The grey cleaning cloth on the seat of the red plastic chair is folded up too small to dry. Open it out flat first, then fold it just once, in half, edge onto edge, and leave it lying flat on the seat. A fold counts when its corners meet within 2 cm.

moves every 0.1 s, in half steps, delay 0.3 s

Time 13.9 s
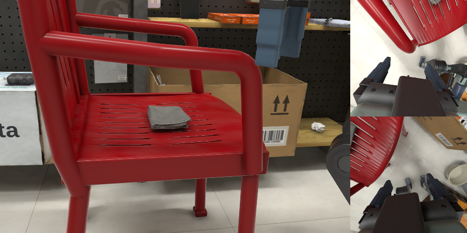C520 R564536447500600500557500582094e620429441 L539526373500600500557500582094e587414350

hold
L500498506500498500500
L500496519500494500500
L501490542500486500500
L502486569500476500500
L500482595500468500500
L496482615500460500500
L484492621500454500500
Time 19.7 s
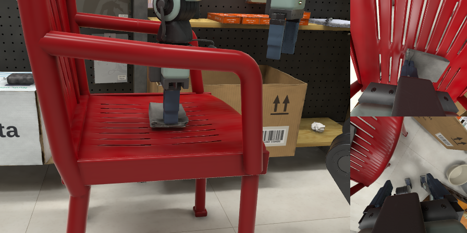C520 R564536447500600500557500582094e620429441 L501568416500600500483500598002e555469384

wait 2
L512502498
L527500493
L550496485
L570492475497500499500
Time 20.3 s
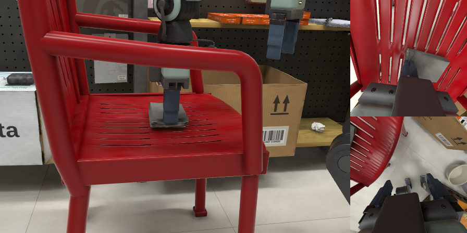C520 R564536447500600500557500582094e620429441 L501568416500600500483500598002e555469384

L575488454493500498500
L571486434489500497500
L553484417482500496500
L535484408479500494500
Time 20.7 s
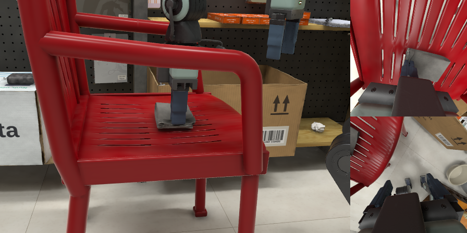C520 R564536448500600500557500582094e620429441 L506568414499600500483500598002e556463382

L519486418479500494500
L510488434482500496500
L504492456
hold
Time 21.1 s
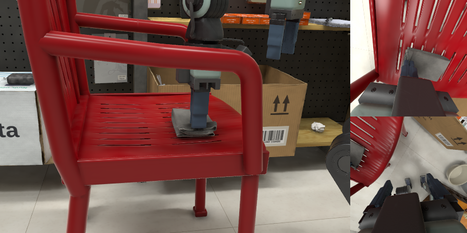C520 R564536447500600500557500582094e620429441 L515566403501600493483507598002e559453380

hold
hold
hold
hold
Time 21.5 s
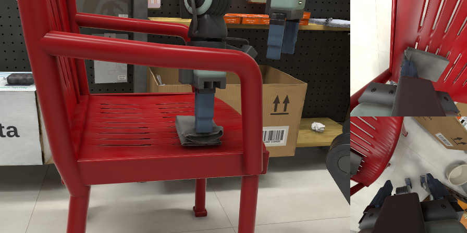C520 R564536448500600500557500582094e620429441 L516564395503599485483515597002e559451379

L499488503
L496474508503500501500
L495448516507500502500
L493430530511500503500
L489424554518500503500
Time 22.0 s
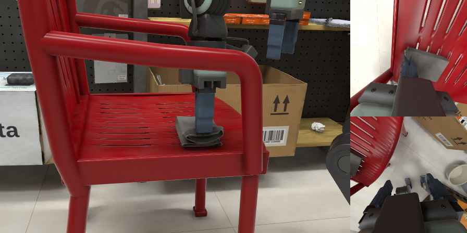C520 R564536447500600500557500582094e620429441 L516564395503599485483516597002e559451379

L484428577520500504500
L480446599520500502500
L478464613516500503500
L478490619511500503500
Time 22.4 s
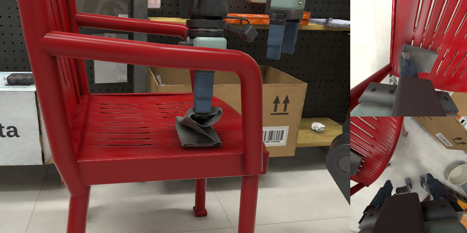C520 R564536447500600500557500582094e620429441 L515554400501600491483509598002e561445377

L478512619
L481534614
L481550608
L484562596
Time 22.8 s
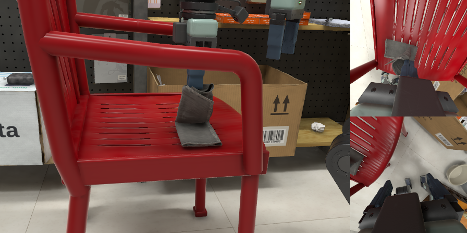C520 R564536447500600500557500582094e620429441 L512549416500600499483501598002e562446380

L486568585
L489566567503500501500
L491562554503500503500
L492552540
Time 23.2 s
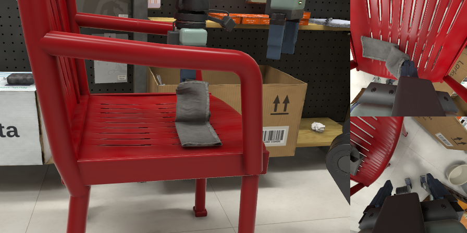C520 R564536447500600500557500582094e620429441 L509556431500600499483501598002e561458390

L495544529
L496530520
hold
hold
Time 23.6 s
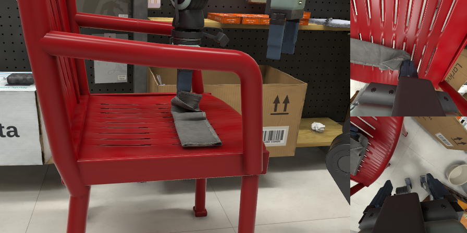C520 R564536448500600500557500582094e620429441 L508565440499600500483500598002e561472397

L500502500
hold
hold
L500500500500500500528
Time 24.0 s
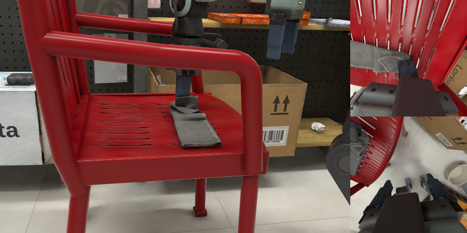C520 R564536448500600500557500582094e620429441 L507568441499600501483499598002e562477399

hold
hold
hold
L500498500
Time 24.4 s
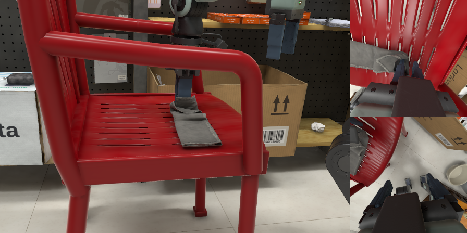C520 R564536448500600500557500582094e620429441 L507568441499600501483499598030e561477399

L499490503
L499476503
L499454503
L500438494
L505438465
L513452432499500498500e491406446
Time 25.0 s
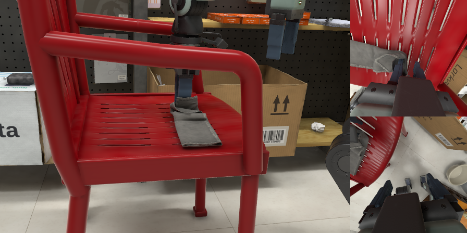C520 R564536447500600500557500582094e620429441 L507567442499600501483499598030e562477399

L518468410e490404432
L521478405
L518486420499500498500
L513490439
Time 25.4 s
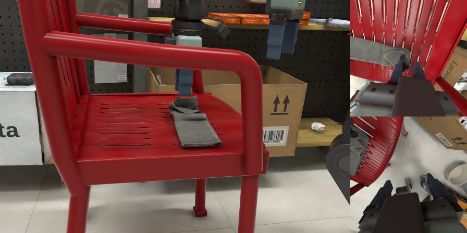C520 R564536448500600500557500582094e620429441 L508558438499600501483499598030e561467396

L508494461
hold
hold
hold
